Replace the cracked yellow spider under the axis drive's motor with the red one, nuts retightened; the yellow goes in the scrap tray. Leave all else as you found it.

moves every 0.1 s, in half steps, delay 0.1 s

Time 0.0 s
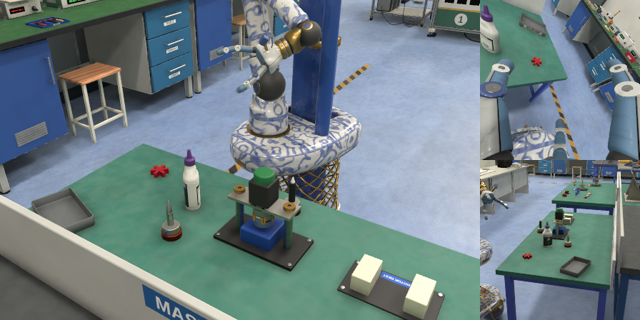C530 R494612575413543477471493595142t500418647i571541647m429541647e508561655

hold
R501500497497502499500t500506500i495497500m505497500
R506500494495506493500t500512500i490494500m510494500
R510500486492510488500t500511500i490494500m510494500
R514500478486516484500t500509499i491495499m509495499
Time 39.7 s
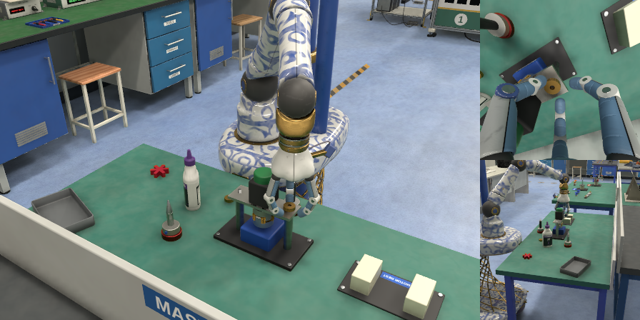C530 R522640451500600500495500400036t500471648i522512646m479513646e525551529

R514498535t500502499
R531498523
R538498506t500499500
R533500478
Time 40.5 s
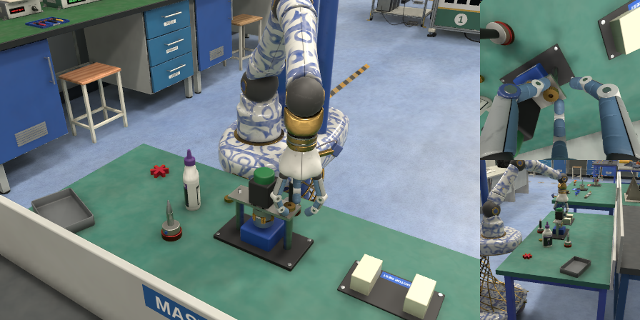C530 R526640450500600500496500400038t500472647i522513646m477513647e528553527

R467500526t500506499
R491500535t500507499m499500500
R512498534
R529498522t500501500
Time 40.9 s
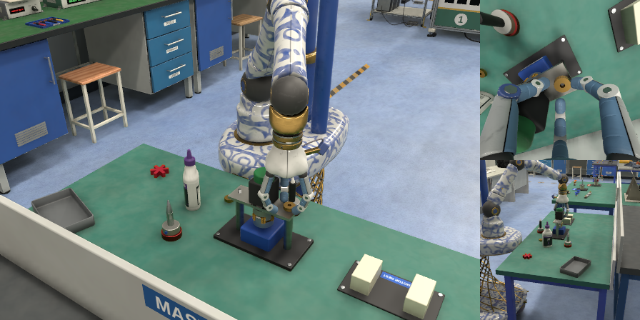C530 R522640455500600500495500400037t500475647i524516647m478513646e526550532

R538498506t500499500
R533500478
R517502458
R490502459m509500498
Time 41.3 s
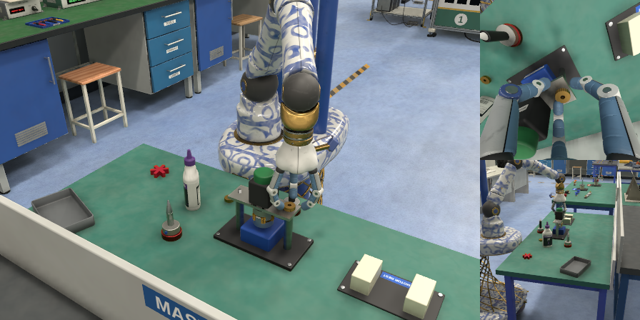C530 R527640454499600500495500400040t500474647i523513646m470513648e528552530

R464500474m508499498
R457498504m502500500
R467500526
R491500535t500507498
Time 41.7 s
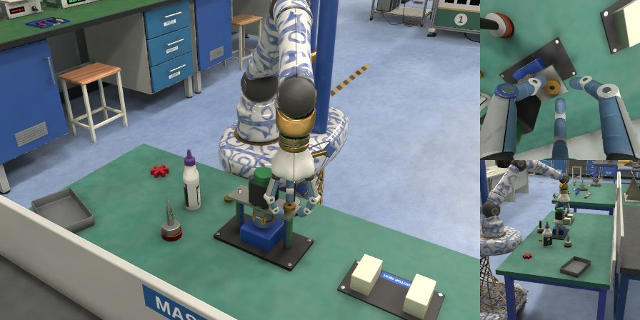C530 R522640451500600500495500400037t500471647i522513646m479513646e526552529

R514498535m499500500
R531500523t500501500
R538500506t500499500
R532500476
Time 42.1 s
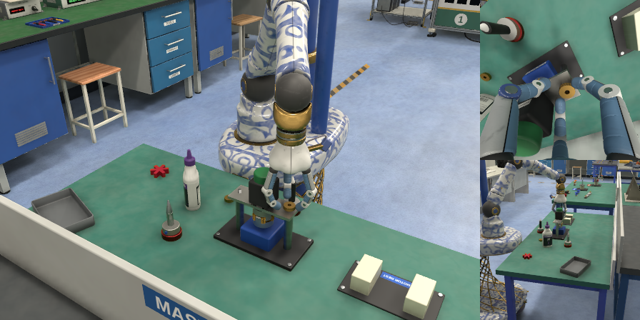C530 R525640457500600500495500400036t500475646i523513647m477513647e527549533

R517500456
R489502457m509500498
R462500477m508499498
R458498506m502499500
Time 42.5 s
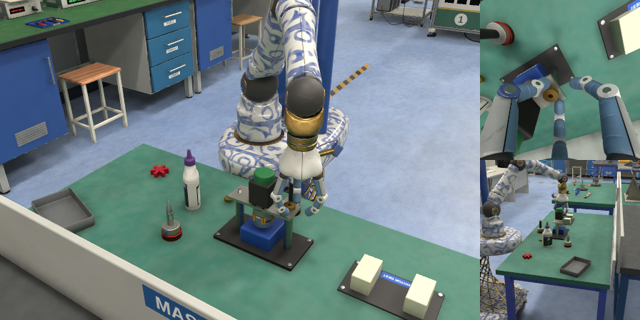C530 R526640450500600500496500400038t500472647i522513646m477513646e527553527

R466498524t500506499e493482523
R491500535t500507499
R512498536t500502500m499500500
R529500522
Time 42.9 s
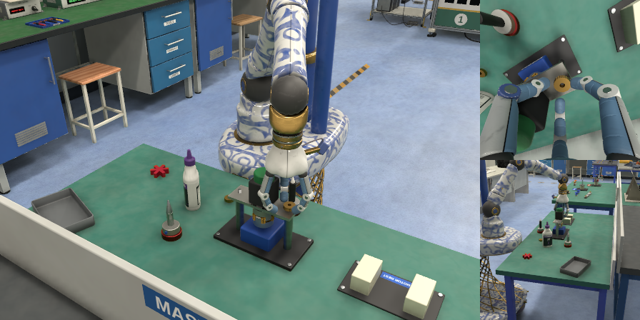C530 R522640455500600500495500400036t500475646i524516647m478513647e526550532

R537500504t500499500
R532500476
R519500462
R494502477m509500499
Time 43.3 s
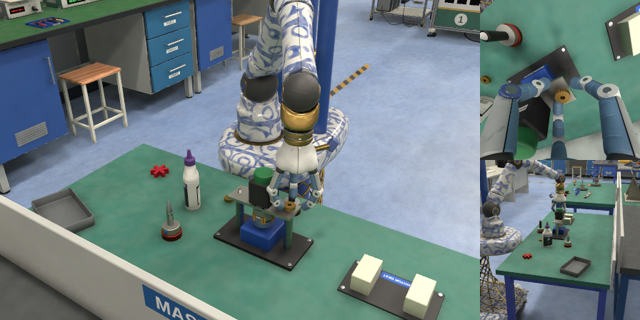C530 R527640454499600500495500400040t500474647i523513646m470512648e528552530

R472500505m509500498
R474498515m503500499
hold
R500500500m499500500
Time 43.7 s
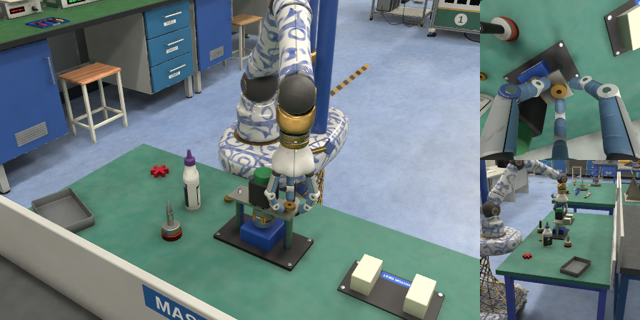C530 R524640454500600500496500400034t500474646i522513646m479513646e527551530

Rm499500501
hold
hold
R518500490
R528500478
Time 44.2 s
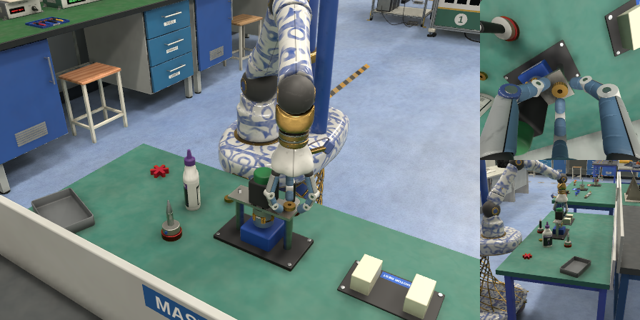C530 R524640453500600500495500400035t500474646i522513646m478513647e527551530

R504500475
R467498484
R458498506
R467498526t500506499
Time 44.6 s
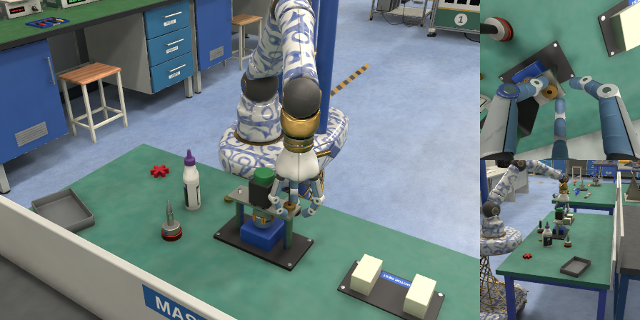C530 R524640450500600500495500400040t500468648i522513646m478513647e526553528

R492500537t500507498
R512498534t500502499
R531500521500500500500
R540500505t500499500i497495499
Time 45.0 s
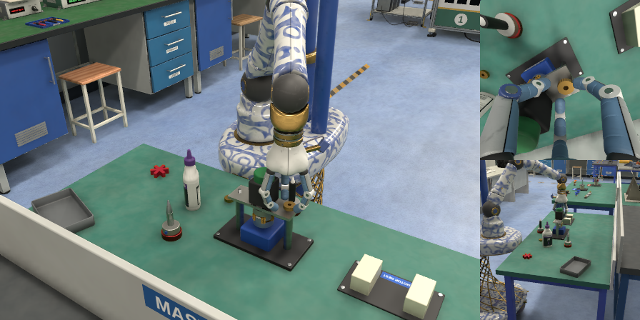C530 R523640456500600500495500400037t500475646i524516647m478513647e526549533

R533500478
R517500458i499500500m504500499
R487502458m509500498
R462500475m508499497
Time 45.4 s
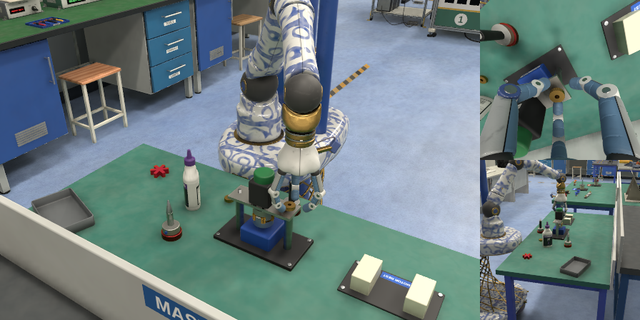C530 R528640451500600500495500400037t500474646i522512646m475513648e527553528

R458498506m502500499
R467500526t500506499e495482521
R491500535t500507499m498500501
R514498533t500502500
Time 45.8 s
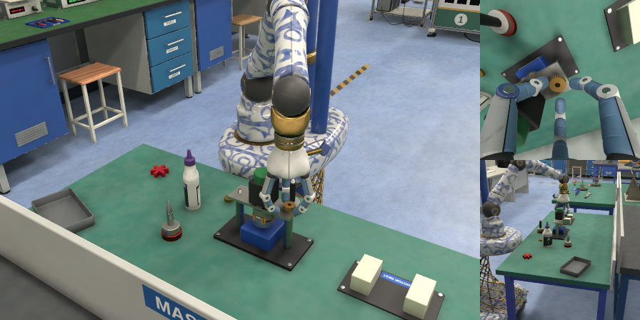C530 R521640453500600500495500400035t500474647i522514647m479513646e526550531

R529500522
R538500506t500499500i498497499
R533500478
R517500456
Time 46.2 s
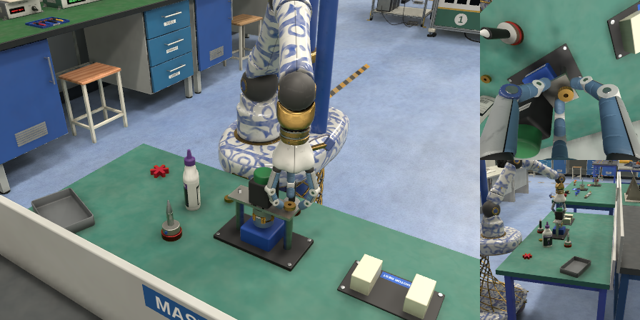C530 R526640456500600499495499400039t500475647i522513647m471512648e528550532

R487502458m509500498
R462500477
R458498506m502500499
R469498526t500506499
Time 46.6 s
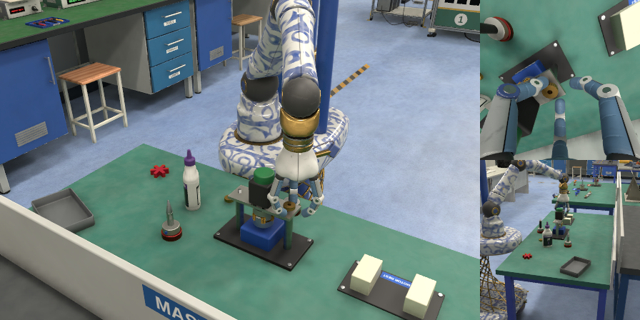C530 R523640450500600500495500400039t500468648i522513646m478513646e526552528

R491500535t500507498m499500500
R512498534t500502499
R531500521
R540500505i497498499
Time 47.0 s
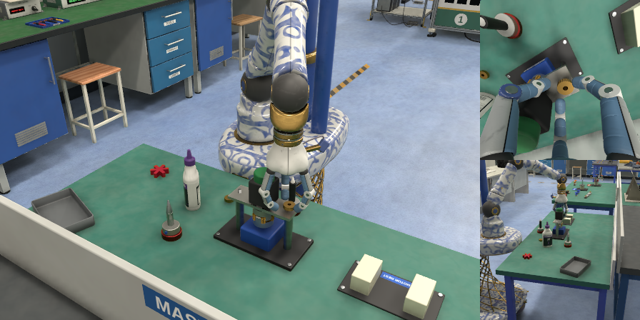C530 R523640456500600499495499400036t500475646i524514647m478513646e526549533

R533500478t500499501
R517500458
R487502458m508499499
R462500477m506498499
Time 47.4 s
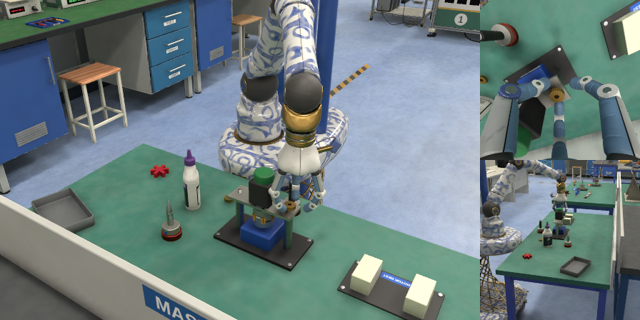C530 R528640451500600500495500400037t500474647i522513646m475514647e528553528

R458498506m502499500
R468500524t500506498
R497502522t500506498m499500500
R518500511t500502499
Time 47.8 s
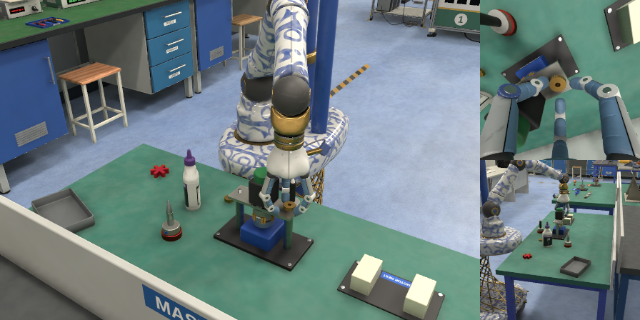C530 R521640453500600500495500400035t500474647i522513646m478513646e525551530

R518502504
R507500502t500499500
hold
hold
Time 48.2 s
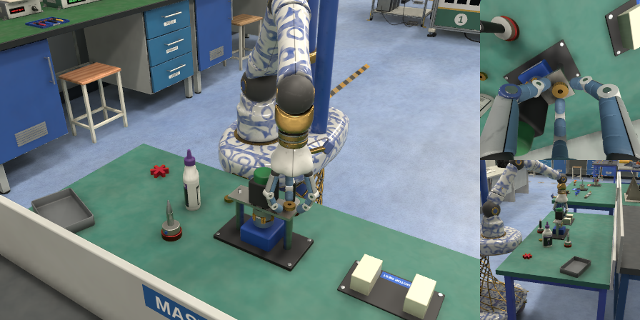C530 R524640454500600500495500400035t500474646i522513646m478513646e526550530

R500500500t500502500i498499500m502499500
Rt500504500i496498500m504498500
Rt500504500
Rt500504500i496498500m504498500
Rt500504500i496498500m504498500
Rt500504500i496498500m504498500
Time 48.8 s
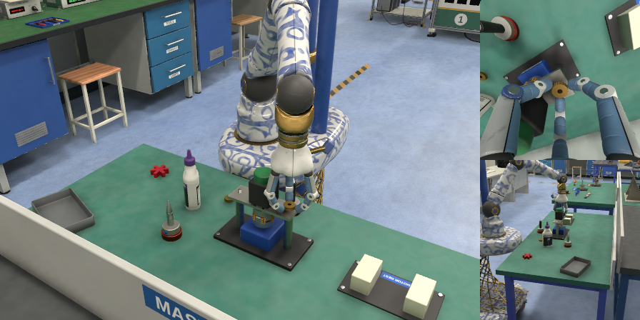C530 R524640454500600500495500400026t500479646i518511646m482511646e526550530

Rt500499500i500499500m500499500
Rt500503499i496497498m504497498
Rt500506497i492495496m508495496
Rt500509496i489494494m511494494
R500498500i490494495
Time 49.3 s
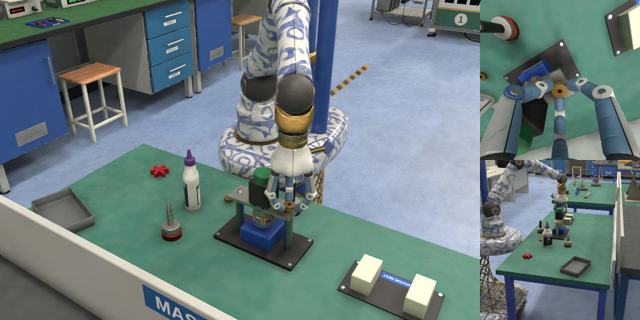C530 R524640454500600500495500400022t500481646i516510646m483509646e526551530

R500488500
R501478502
R507476508
R517480519
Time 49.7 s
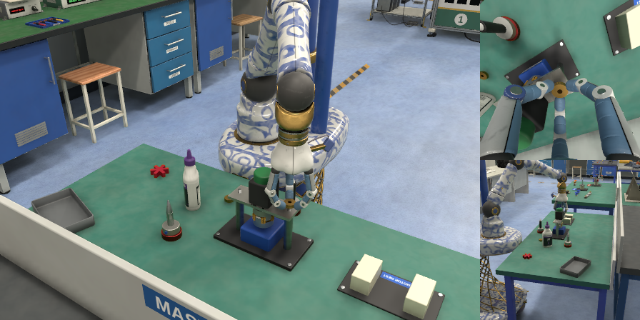C530 R524637454500600500495500400021t500481646i516510646m484509646e526550532

R536496538
R551516554502500499500
R557542561e520486533
R556564557e524494521
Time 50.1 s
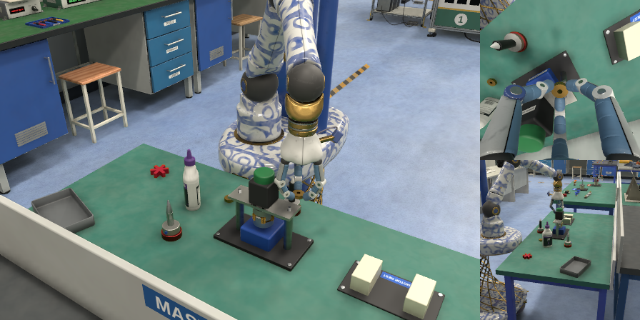C530 R532638462500600500495500400021t500481646i516510646m484509646e528546539

R551584550e525504504
R543592540e525512491
R538590536e527516486
R534578531
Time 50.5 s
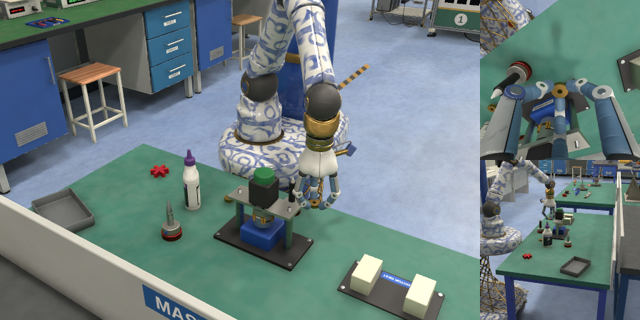C530 R542656472500600500495500400021t500481646i516510646m484509646e534548538

R522560522498500501500
R510544511
R501530504
R500522500
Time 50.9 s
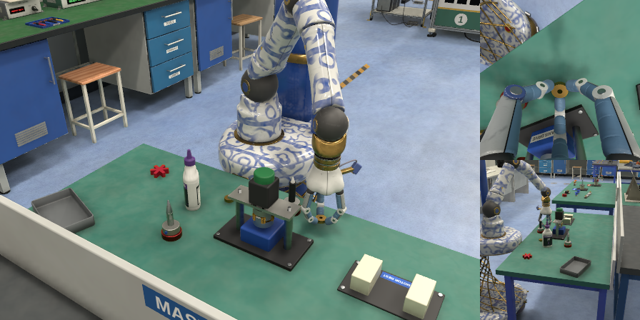C530 R547668475500600499495499400021t500481646i516510646m484509646e537551535

R500512500
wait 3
Rt500504499i495497498m505498498
Rt500499500i499500500m501500500
Ri501500500m499500500
Rt500498500i502501500m499501500
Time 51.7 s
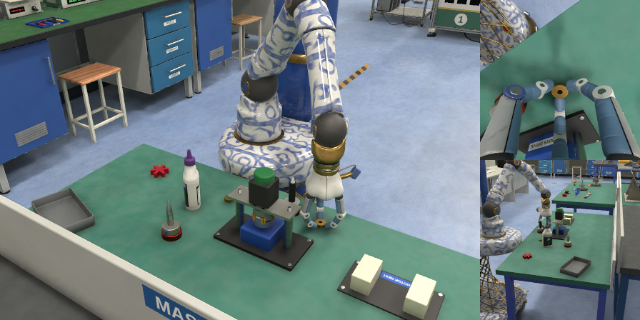C530 R547670475500600499495499400024t500480646i517510646m483510646e537552534

Rt500498500i502501500m498501500
Rt500497500i503501500m498502500
Rt500490500i509505500m491505500
R500496500t500482500i516509500m484509500
R500484500t500475500i523513500m478513500
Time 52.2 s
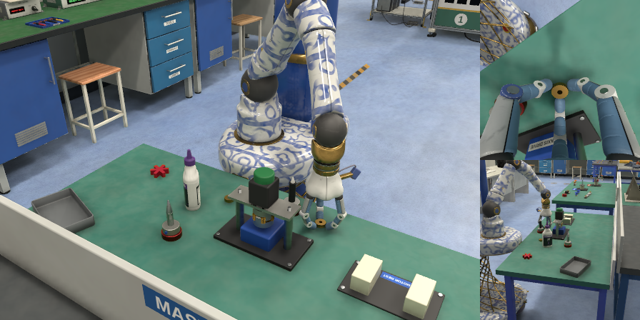C530 R547670475500600499495499400035t500473646i522513646m478513646e537552534

R500468500t500479500i520511500m481512500
R499452498498498501500i513507500m488507500
R500440494495496504500t500496501i505503501
R495430485488490508500
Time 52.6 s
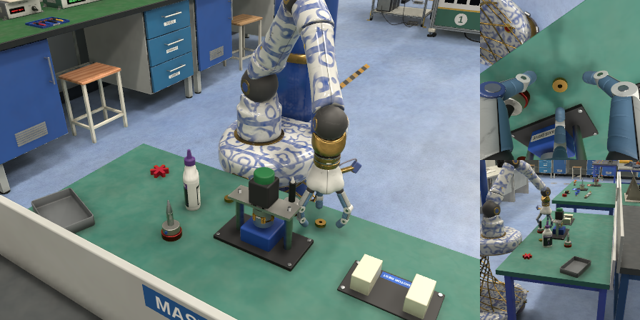C530 R547663475500600498496498400083t500450646i543525646m458525646e535548539

R490424478483484512500
R484422478479480518500
R479426482477478520500
R471430489477478520500
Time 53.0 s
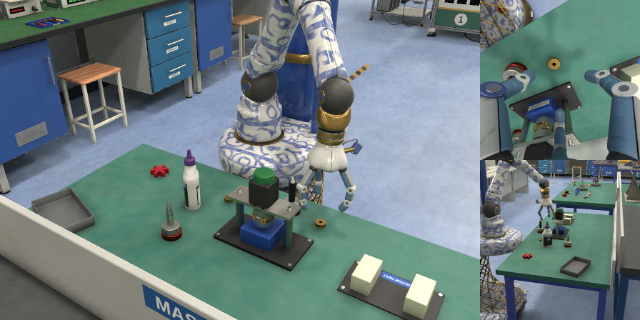C530 R544647471490598485509486401084t500450647i544525647m457525646e532543549

R463434496478478522500
R454436503477478525500
R451438506477478525500
R444440509479480524500
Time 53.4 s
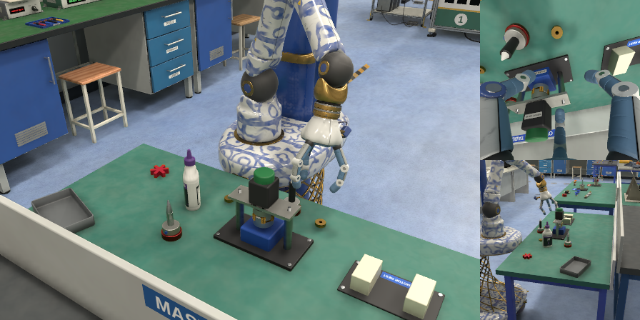C530 R535633470479592467527473408084t500450647i543525647m457525646e525538561

R439444508481480526500
R439452508481482526500
R444460504483484525500
R454472501488488519500
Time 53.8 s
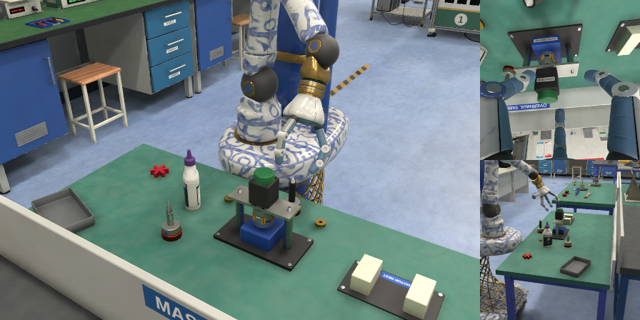C530 R522622471470582451545467417084t500450647i543525647m457525646e514535571

R463486498493492515500
R477502493
R486512490
R493512492
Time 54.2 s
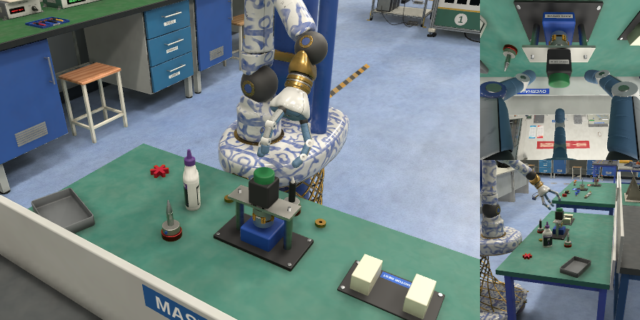C530 R516620470465577446552468421084t500450647i543525647m457525646e512535572

hold
hold
hold
R495512491
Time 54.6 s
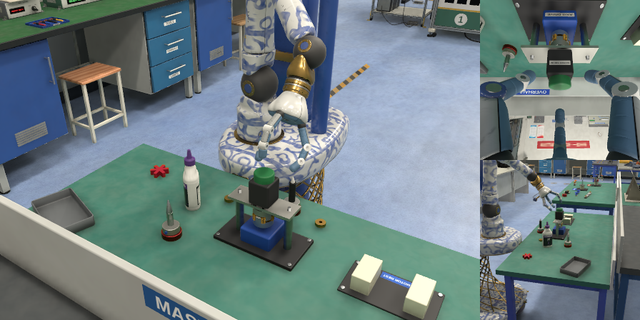C530 R515621470465577446552468421084t500450647i543525647m457525646e513535571

R488526483
R486534477501500502500
R484534478
R486532477
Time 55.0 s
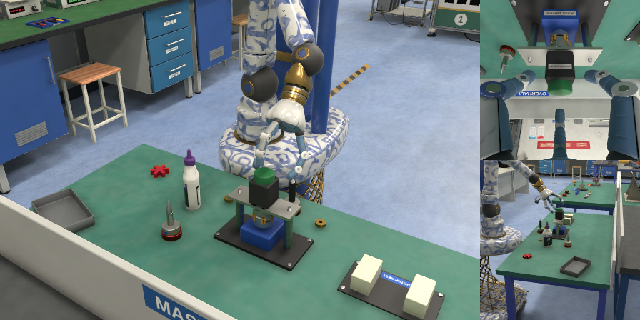C530 R513626466464577446552468420084t500450647i543525647m457525646e518536566

R487528481
R492516490
hold
hold
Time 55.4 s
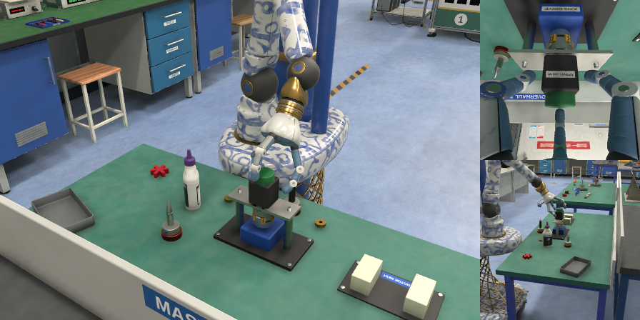C530 R510631463464576446552468421084t500450647i543525647m457525646e521537562

Rt500503500i498499500m503499501
Rt500508500i493496500m507496501
Rt500512500i490494500m511494501
Rt500512500i490494500m510494500
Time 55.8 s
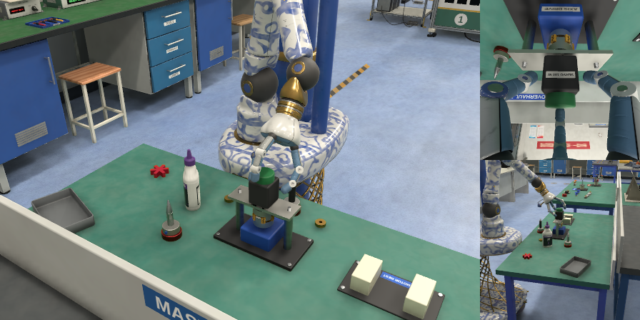C530 R510631463464576446552468421071t500457647i538522647m462522647e520537562

Rt500512500i489494500m511494500
Rt500505498i494496498m506496498
Rt500516495i480488493m519489493
Rt500528488i466480482m533481482
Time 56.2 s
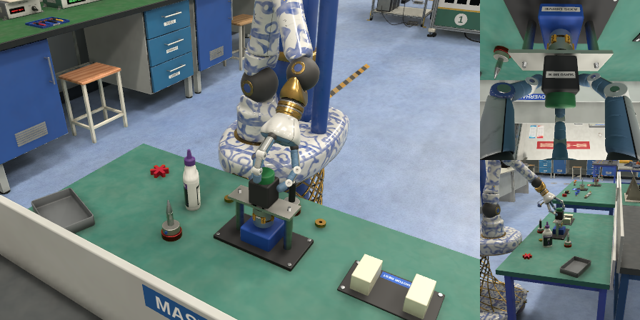C530 R510631463464576446552468421055t500464646i532519647m470517646e521537562

R500498500t500535483i459476473m540477474
R500488500i459476474m537479476
R499476498m535480478
R500466500i459476474m534480479
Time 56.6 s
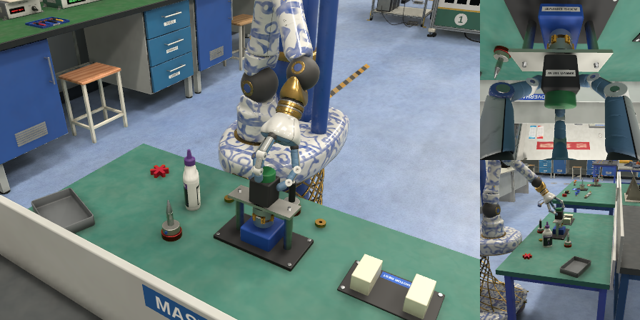C530 R510629463464577447552469420051t500466646i531518646m474515645e520537563

R502462499
R513450494
R526444485
R550446468
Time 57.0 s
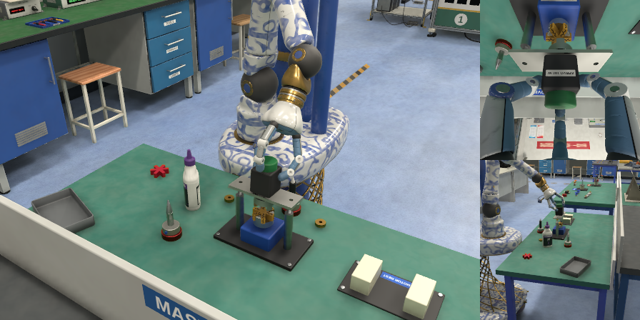C530 R513620462464577447552469420051t500466646i531518646m474515645e518536566

R570458452i460475474
R585472445499500498500e563516455
R587486445e569522449
R590500443500500500500
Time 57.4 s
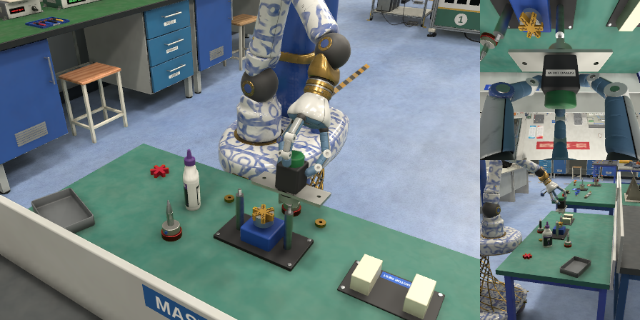C530 R529615451465577447551469420051t500466646i532518646m475515645e529539557

R586514443500500500500
R585522445499500498500
R584526448499500498500i460474474m533480480
R584528448
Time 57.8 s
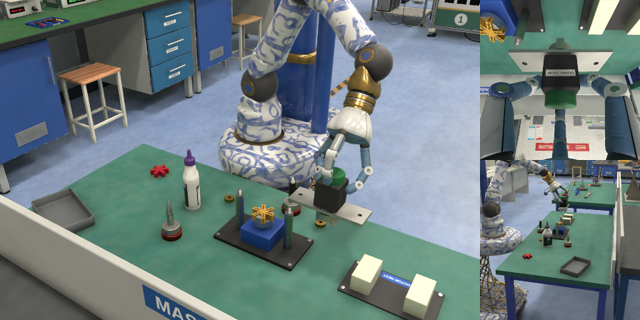C530 R547620439465578448551469419051t500466646i532517646m475515645e542548544

R585530445
R583530446499498498500
R581530447
R574530451499500498500
